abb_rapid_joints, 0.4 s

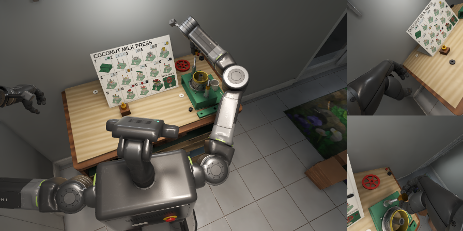R joints 118 30 -107 58 75 -88 72, 645 -325 261, -1 0 -100, 67 -75 0, 15, tips 15 32 124, 24 62 125, 6 62 125, -10 42 56, -22 42 50. L joints 121 81 -74 113 98 -95 24, 369 370 318, 0 -1 -100, -98 18 0, 28, tips 15 -25 125, 24 -68 126, 6 -68 125, -10 -40 66, -22 -39 59. Torso joints 293. Base. Camera -194 -41 977, 54 -11 -83, -19 -98 1
T_ROB_R: MoveAbsJ [118.2,30.2,-107.3,58.0,75.3,-87.9,71.9], vmax, fine, tool0;
T_ROB_R: g_MoveTo 15.4;
T_ROB_R: Set_thumb [14.8,31.6,124.2];
T_ROB_R: Set_index [24.3,62.2,125.3];
T_ROB_R: Set_middle [5.6,61.8,125.3];
T_ROB_R: Set_ring [-10.0,42.3,56.0];
T_ROB_R: Set_little [-21.9,41.9,50.5];
T_ROB_L: MoveAbsJ [121.2,80.9,-74.0,112.6,97.5,-94.9,24.3], vmax, fine, tool0;
T_ROB_L: g_MoveTo 28.0;
T_ROB_L: Set_thumb [15.1,-25.2,124.7];
T_ROB_L: Set_index [23.5,-68.2,125.8];
T_ROB_L: Set_middle [6.2,-68.2,125.1];
T_ROB_L: Set_ring [-9.9,-40.0,65.8];
T_ROB_L: Set_little [-21.6,-39.5,59.1];
Set_torso [292.8];
Set_base [0.0,0.0,0.0];

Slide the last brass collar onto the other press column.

T_ROB_R: MoveAbsJ [117.1,31.1,-107.4,59.2,74.4,-86.8,72.9], vmax, fine, tool0;
T_ROB_R: g_MoveTo 0.5;
T_ROB_R: Set_thumb [15.0,45.6,120.2];
T_ROB_R: Set_index [22.7,53.8,122.6];
T_ROB_R: Set_middle [5.5,54.8,122.3];
T_ROB_R: Set_ring [-10.0,43.1,56.1];
T_ROB_R: Set_little [-21.6,41.9,50.4];
T_ROB_L: g_MoveTo 28.4;
T_ROB_L: Set_thumb [15.1,-25.4,124.7];
T_ROB_L: Set_index [23.5,-68.1,125.8];
T_ROB_L: Set_middle [6.1,-68.3,125.0];
T_ROB_L: Set_ring [-10.0,-40.0,65.4];
T_ROB_L: Set_little [-21.1,-39.7,58.4];
Set_base [0.0,-0.1,0.0];
